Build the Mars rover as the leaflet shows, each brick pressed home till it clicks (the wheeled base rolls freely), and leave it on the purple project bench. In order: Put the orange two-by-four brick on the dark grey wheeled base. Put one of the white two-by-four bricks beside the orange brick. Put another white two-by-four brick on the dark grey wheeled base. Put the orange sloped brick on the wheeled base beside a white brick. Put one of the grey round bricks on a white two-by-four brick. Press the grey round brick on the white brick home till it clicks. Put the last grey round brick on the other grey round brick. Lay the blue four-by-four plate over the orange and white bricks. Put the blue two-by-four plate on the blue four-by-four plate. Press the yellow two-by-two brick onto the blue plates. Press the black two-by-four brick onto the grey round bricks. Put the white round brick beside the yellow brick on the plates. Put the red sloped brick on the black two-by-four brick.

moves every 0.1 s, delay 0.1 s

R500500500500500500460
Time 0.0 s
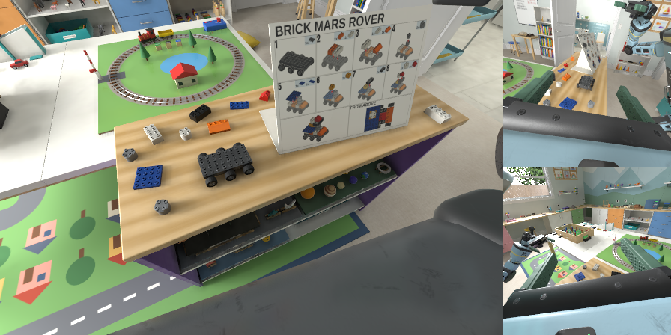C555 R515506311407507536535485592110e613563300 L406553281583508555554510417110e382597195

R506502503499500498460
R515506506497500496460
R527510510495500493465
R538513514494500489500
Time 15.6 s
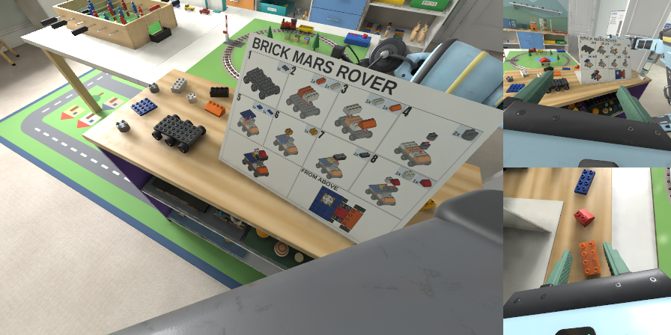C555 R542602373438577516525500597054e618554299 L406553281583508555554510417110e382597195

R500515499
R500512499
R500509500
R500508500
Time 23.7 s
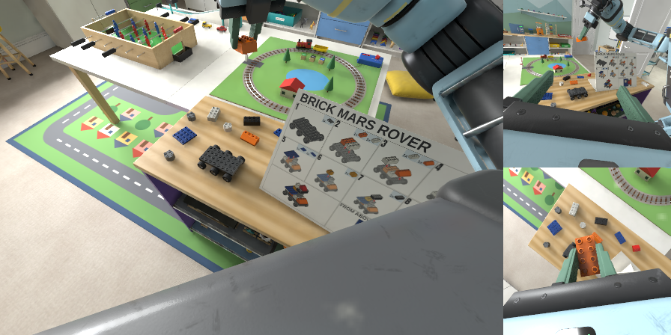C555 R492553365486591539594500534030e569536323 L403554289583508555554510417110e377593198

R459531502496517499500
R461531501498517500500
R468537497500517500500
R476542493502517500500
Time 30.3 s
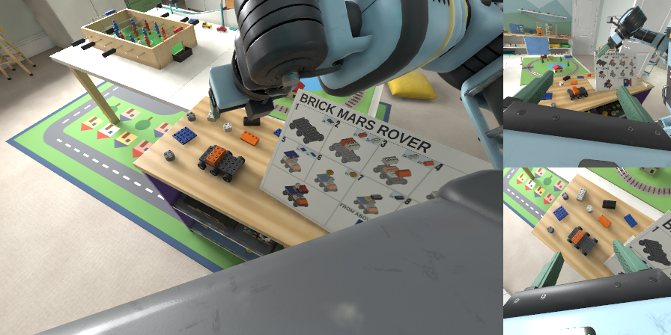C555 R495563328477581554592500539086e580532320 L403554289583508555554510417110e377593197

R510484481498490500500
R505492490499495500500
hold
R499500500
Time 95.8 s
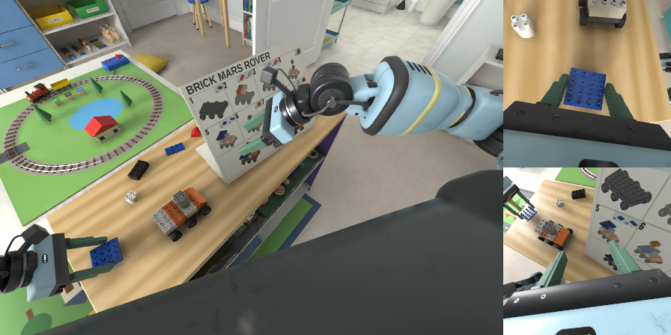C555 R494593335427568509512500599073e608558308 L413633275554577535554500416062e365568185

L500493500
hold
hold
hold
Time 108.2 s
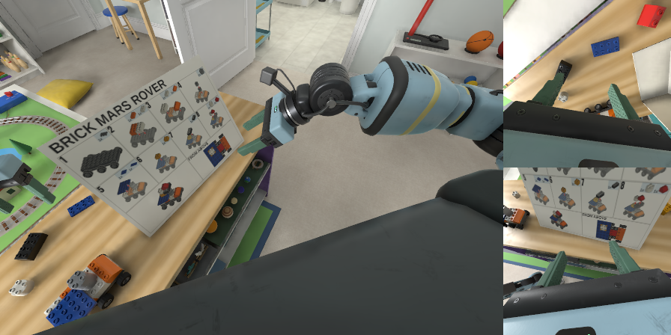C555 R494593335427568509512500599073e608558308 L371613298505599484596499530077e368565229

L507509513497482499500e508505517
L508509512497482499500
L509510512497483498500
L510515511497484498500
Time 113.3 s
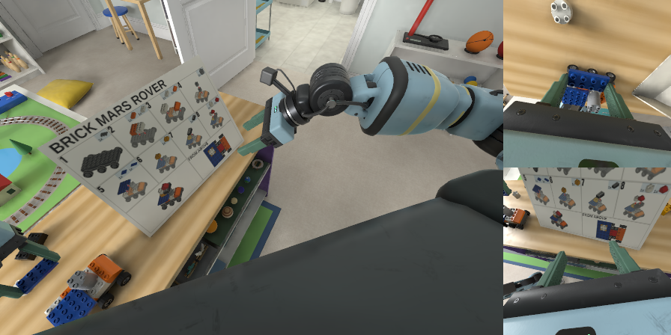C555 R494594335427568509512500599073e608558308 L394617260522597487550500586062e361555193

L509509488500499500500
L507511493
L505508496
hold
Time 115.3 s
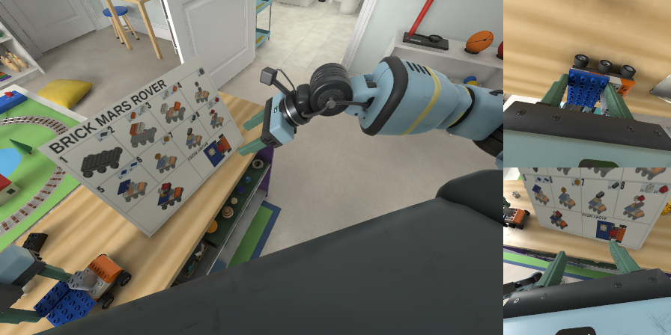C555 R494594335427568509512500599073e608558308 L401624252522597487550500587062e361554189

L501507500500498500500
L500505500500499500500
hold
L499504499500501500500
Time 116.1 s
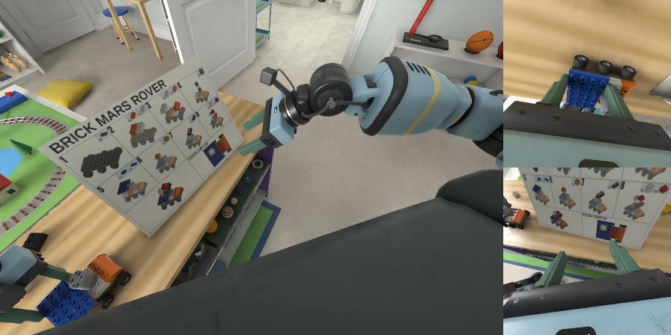C555 R494594335427568509512500599073e608558308 L401625252523596487550500587062e361554189

L499512500
L499511499
L498511498499500502500
hold
hold
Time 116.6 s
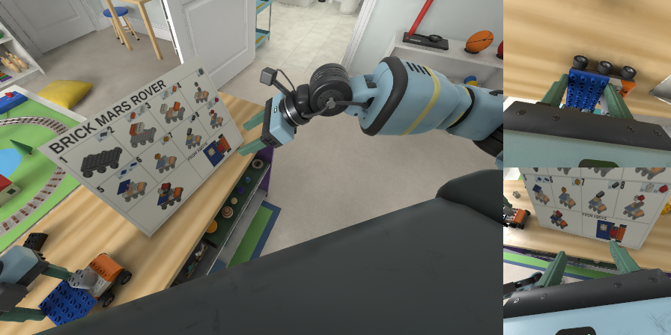C555 R494594335427568509512500599073e607558309 L401626253523597488550499587062e361555190

hold
R509499505500500499480 L499507498
R520498510500501499500 L499504499499500501500
R533498515500501499500 L499502499
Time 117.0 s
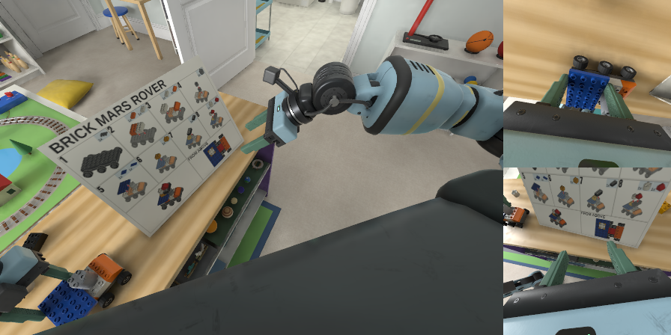C555 R497593336428569509512500599059e609558308 L402626253523597488550499587062e361554189

R542498518500501498500 L500500499498500501511
R546497520499502498500
R547497520499502498500 L500498500
R548497520500501498500 L499490500
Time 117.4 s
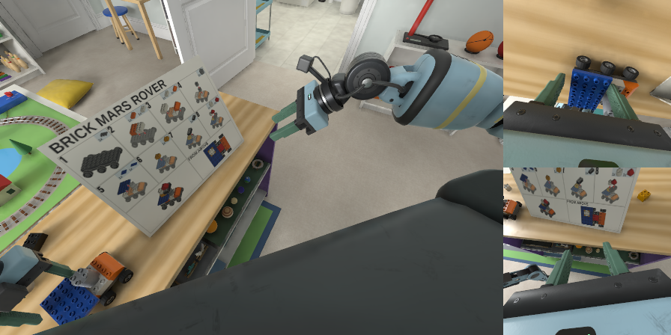C555 R516592344430570510515500599053e619555300 L402625252523597487549500587073e361555190

R548497520500501498500 L499480501
R548498520500502498500 L494471506503502504500
R548498521500502498500 L489467513505505508500
R547498520499501498500 L486471518507507511500
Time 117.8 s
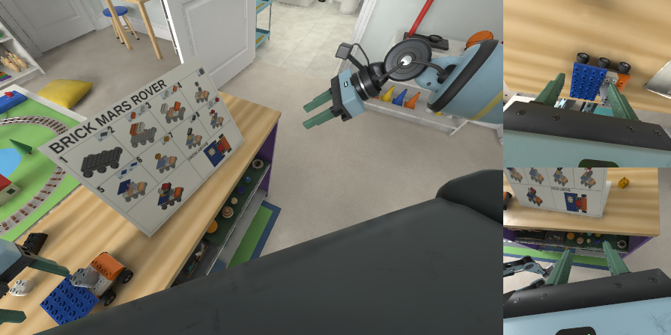C555 R537591353432572512517500599053e627552292 L400615254518598490552500586073e361552189

R544498519499501498500e507492492 L484477521508508512500
R536498516500501498500 L483480522509508513500
R525498511500501498500 L484482522509508513500
R514499506500501499500 L483482522510508512500
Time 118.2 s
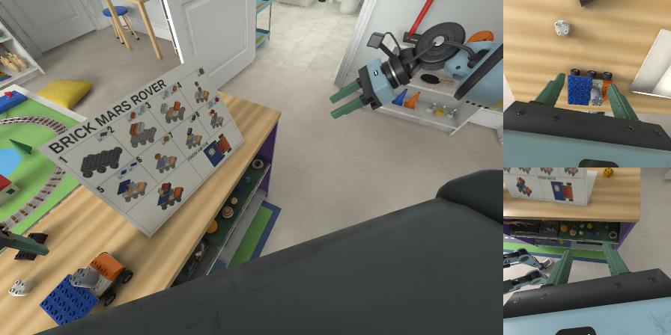C555 R554589360434574512518500598053e631549288 L393605263499600501561500579073e361553193

L483482522510508512500
L484482522510508511500
L484482523511508511500
L483482523512508511500
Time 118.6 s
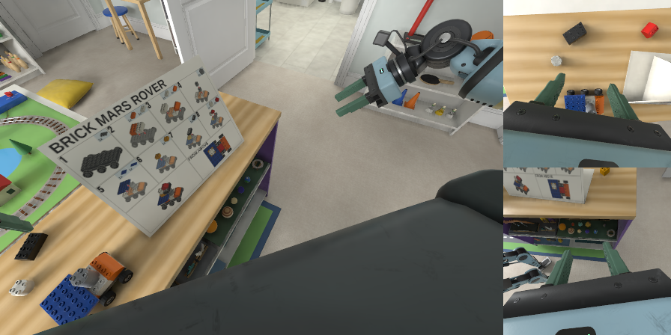C555 R557589361434574513519500598053e631549287 L385597273483597517571500571073e361553195

L484481522512508511500
L485480522512508510500
L485481523512508510500
L485481523512507509500
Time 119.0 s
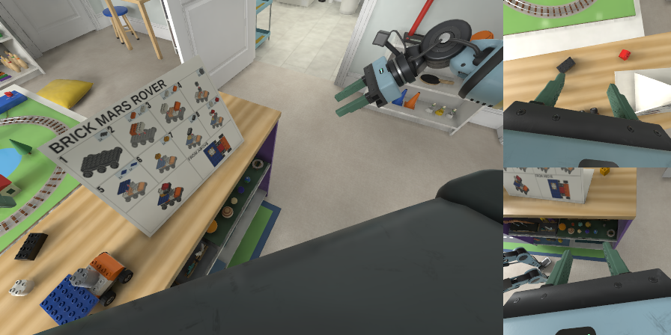C555 R557589361435574513519500598053e631549288 L379589283472589537579500561073e360552195

L485480523513508509500
L486480522513508508500
L487482520512507507500
L490485516510506506500
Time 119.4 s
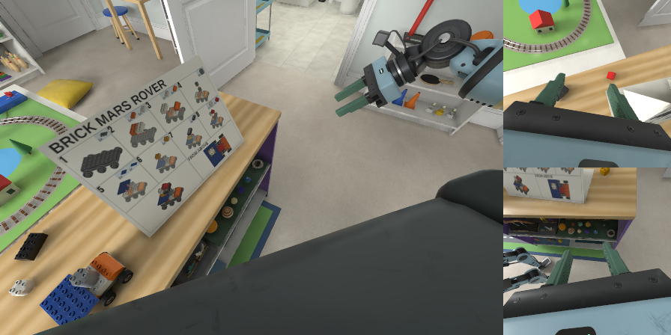C555 R557589361435574513519500598053e631549288 L372580293467576556586500551073e360550193

L493489512508504505500
L496494506
hold
L500500500
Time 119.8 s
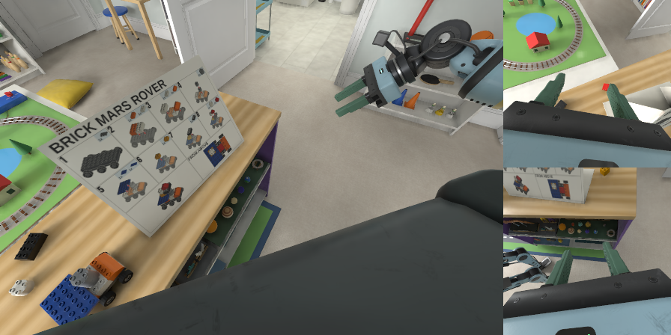C555 R557589361435574513519500598053e631549288 L370576298465568564588500547073e361549191

hold
B500500501
L500500500500501500500 B502497508
B505493520
L500501501500500500500 B508488535
L501501502 B511483548
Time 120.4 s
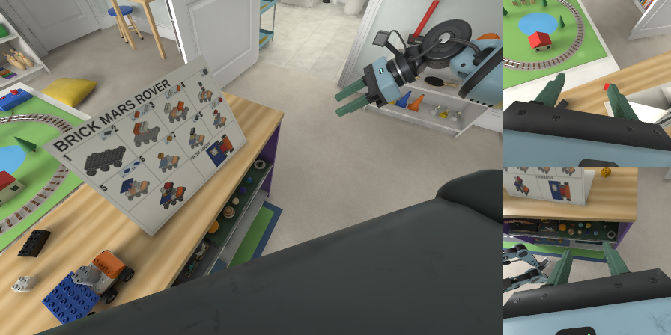C555 R557589361435575513519500598053e632549288 L370576298466568565589500546073e361549191

B514479559
B517476566
B518475571
B518475572
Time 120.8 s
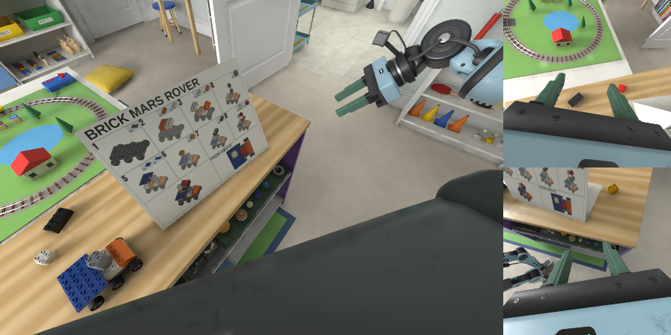C555 R556589361435574513519500598053e631549288 L369576298466568565588500547073e361549191

B518476570
B517477566
B514480559
B511483548
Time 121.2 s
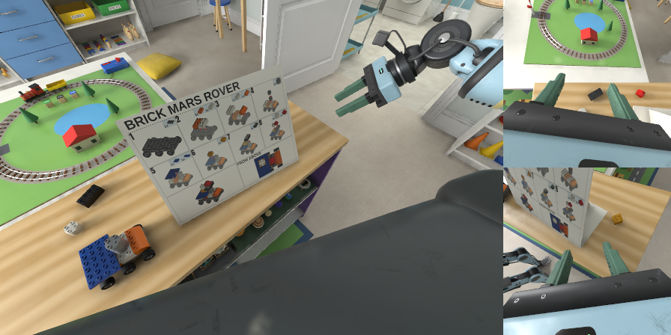C555 R556589361435575513519500598053e631549288 L369576298466568565589500547073e360549191

B508488535
B505493520
L499500499
hold
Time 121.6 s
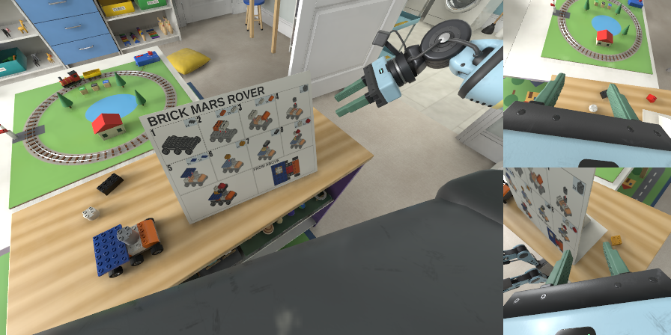C555 R556590361435575513519500598053e631549287 L369576298466568565589500547073e360549191

hold
hold
hold
R499506510
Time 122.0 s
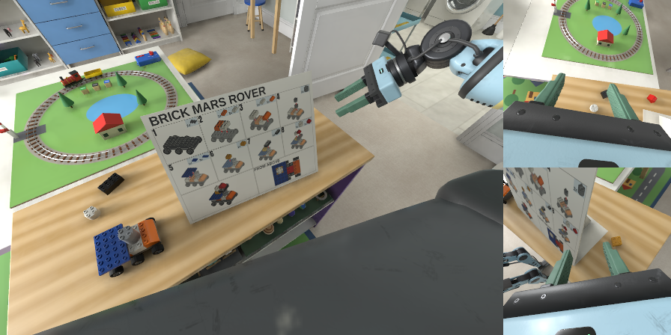C555 R557589361435575513519500598053e631549288 L370576298466568565588500547073e361549191

R498513520
R497520532
R496525540500501499500
R494530542
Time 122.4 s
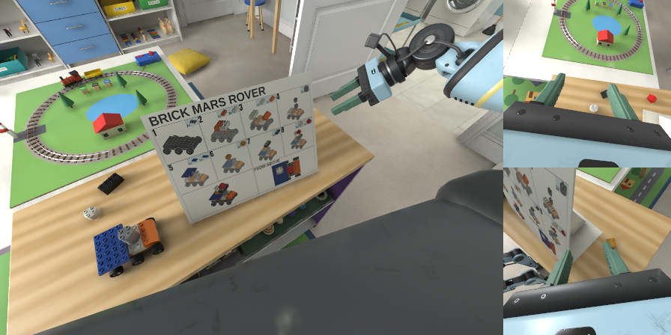C555 R556594369434574513519500598053e626552294 L370576298466568565588500547073e361549191

R492533540500501499500
R486539531500501498500
R481542519
R480542509
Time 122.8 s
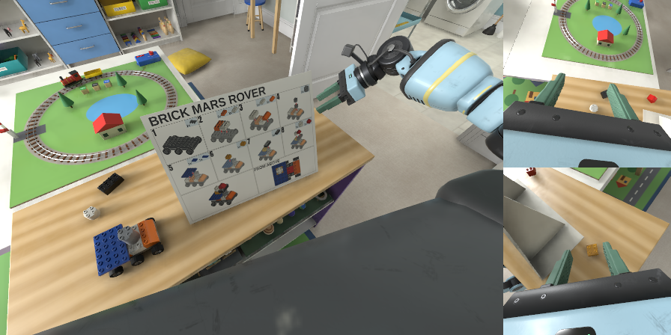C555 R552609386436576513520501598053e611560306 L370576298466568565588500547073e361549191

R482537502500501499500
R487531498
R494524499
R498514500
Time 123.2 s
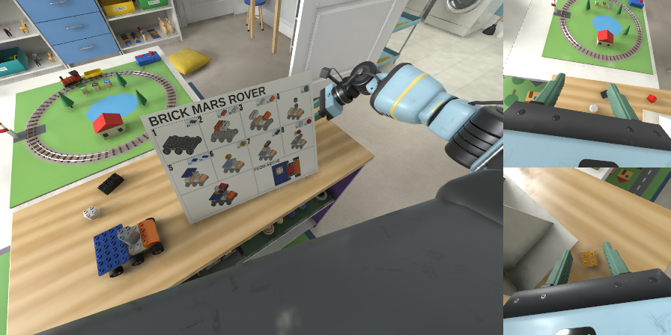C555 R544625387437576513520501598053e603567309 L370576298466568565588500547073e361549191

R500504500
hold
hold
hold
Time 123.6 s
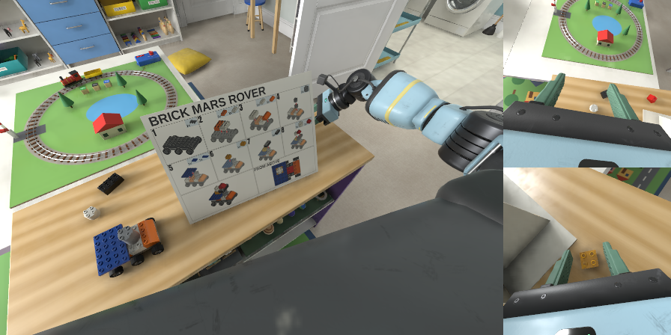C555 R544629387437577513521500598053e602569309 L370576298466568565588500547073e361549191

hold
R501506500
R502512499500500500493
R502513498
R502510499
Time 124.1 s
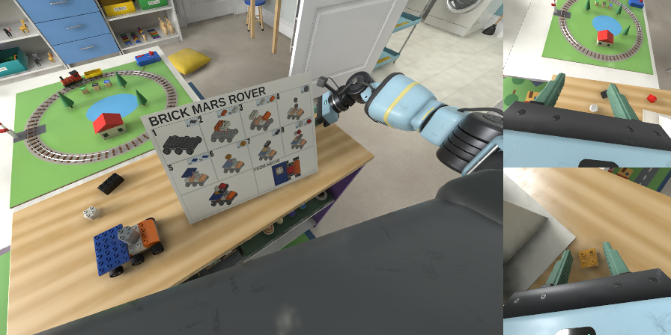C555 R544631387437577513521500598051e601570309 L370576298466568565588500547073e361549191

R501509499
R500507499
R500504500
hold
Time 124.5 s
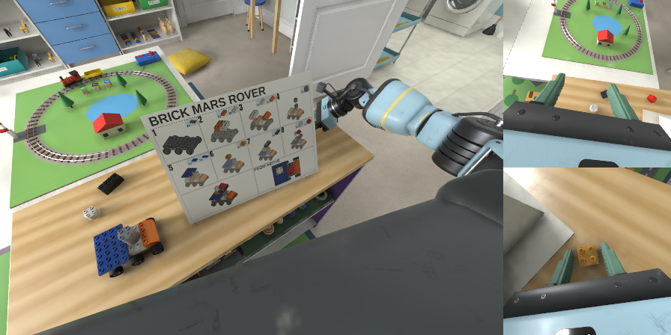C555 R545635387437577513520500598046e600572308 L369576298466568565588500547073e361549191

hold
R500500500500501500460
R500500500500501500460
R500500500500500500460
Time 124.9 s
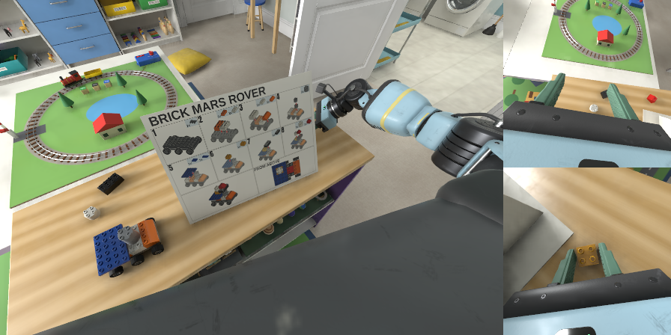C555 R545636387437577513521500598033e600572308 L369576298466568565588500547073e361549191

R500500500
R500498500
R500490500
R502479499e510486500
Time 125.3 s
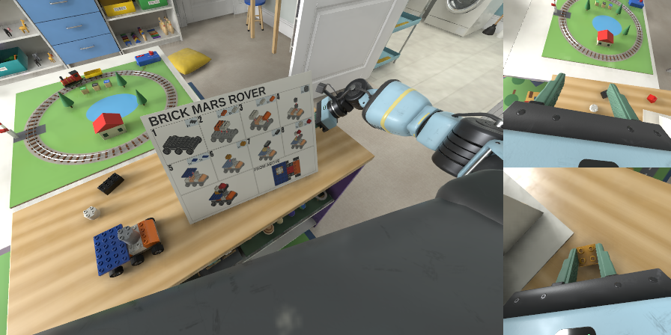C555 R545635387437576513521500598030e600572308 L370576298466568565588500547073e361549191

R508468493500499499500
R514461486500498500500
R520460480500497500500
R524462477500496500500
